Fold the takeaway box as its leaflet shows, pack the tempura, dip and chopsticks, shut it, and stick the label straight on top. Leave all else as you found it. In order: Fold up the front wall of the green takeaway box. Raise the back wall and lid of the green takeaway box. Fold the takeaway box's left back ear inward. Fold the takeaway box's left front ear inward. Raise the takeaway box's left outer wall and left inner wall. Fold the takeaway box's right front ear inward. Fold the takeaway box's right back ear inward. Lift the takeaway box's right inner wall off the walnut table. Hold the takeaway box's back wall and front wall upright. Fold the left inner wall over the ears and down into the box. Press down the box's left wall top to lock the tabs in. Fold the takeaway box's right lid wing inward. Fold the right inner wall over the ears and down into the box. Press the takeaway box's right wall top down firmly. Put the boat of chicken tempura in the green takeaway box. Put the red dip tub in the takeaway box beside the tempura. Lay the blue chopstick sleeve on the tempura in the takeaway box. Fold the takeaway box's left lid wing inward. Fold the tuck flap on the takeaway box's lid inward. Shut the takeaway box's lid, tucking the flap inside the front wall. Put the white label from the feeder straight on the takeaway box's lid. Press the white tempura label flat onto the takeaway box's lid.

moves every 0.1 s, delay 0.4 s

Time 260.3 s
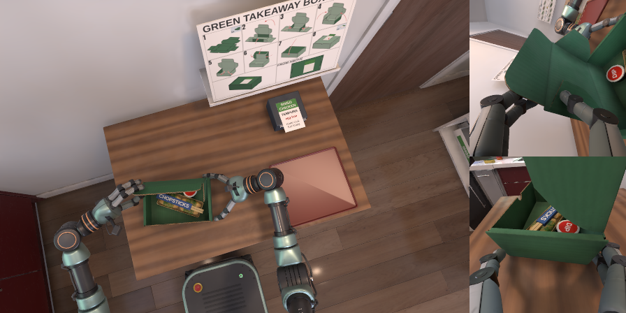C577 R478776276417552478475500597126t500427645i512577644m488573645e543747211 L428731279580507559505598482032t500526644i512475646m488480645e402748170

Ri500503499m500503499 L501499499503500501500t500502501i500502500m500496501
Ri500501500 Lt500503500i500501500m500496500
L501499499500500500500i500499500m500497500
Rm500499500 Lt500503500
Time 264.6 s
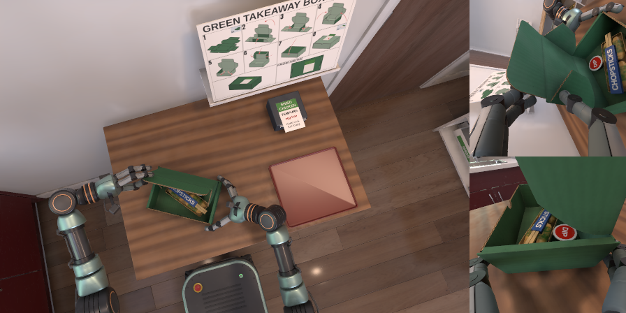C577 R479776271418552523526500596126t500410635i512591636m488590637e550755182 L432733289590527535482595474036t500527645i512474647m488475647e403734194

Rt500502501i500495503m500497501 Lt500497500
Rt500509504i500489506m500491503
Rt500516507i500485507m500486506
Rt500514506i500489505m500487505
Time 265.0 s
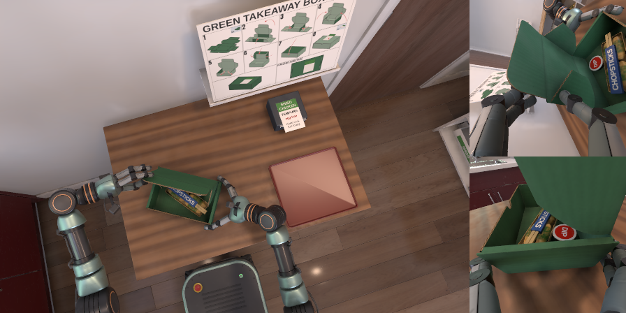C577 R479776271418552523527500596126t500414639i512590636m488585640e549755182 L432733289590527535482595474035t500527645i512475646m488475647e403734194

Rt500514506i500490505m500486506 Li500504499
Rt500514506i500490505m500485506
Rt500514506m500484506
Ri500489505
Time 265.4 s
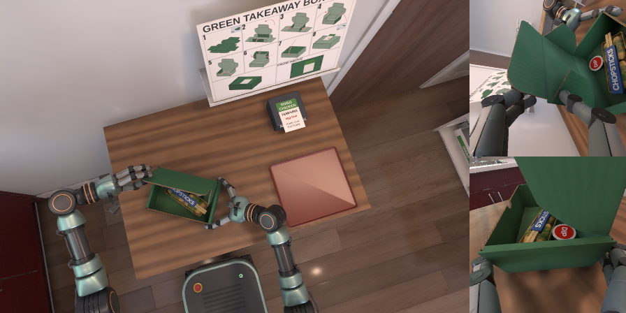C577 R479776271418552523526500596126t500416640i512586639m488583640e550755182 L432733289590527535482595474035t500527646i512475646m488475647e403734194

Li500504500
Lt500496499
Li500503500
L501499499499501501500t500499499i500501499m500497500
R500499500500498500500 L500498499495504504500i500500499
R500499502500496500500 L498498498491506506500t500502499i500499499m500496500
R501499504500494500500 L497497495491504507500t500504500i500497500m500497500
R501499505500492500500 L497497492494499506500t500505500i500496500m500497500
R501499505500491500500 L496497490497496506500t500507500i500494500m500496500
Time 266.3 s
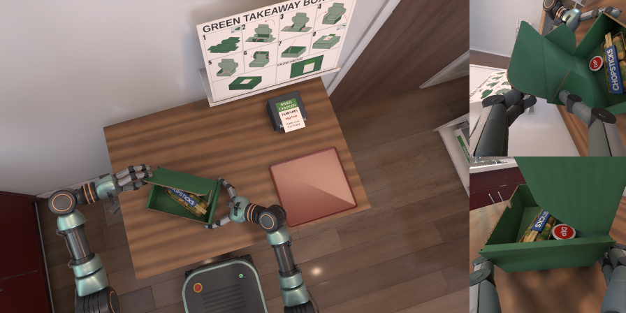C577 R479776271418552523526500596126t500418640i512584639m488583641e550755182 L432733289590528534481595474035t500526645i512475647m488474647e403734194

R501499505501490500500 L495497489497496507500t500506500i500494500
R500499506501490500500 L494497489497496506500t500508501i500492500m500495500
R500499507500490500500i500491505m500484507 L495498489497496505500t500505501i500492500m500495500
R500499507500489500500 L495499487495496505500t500504501i500491500m500494500
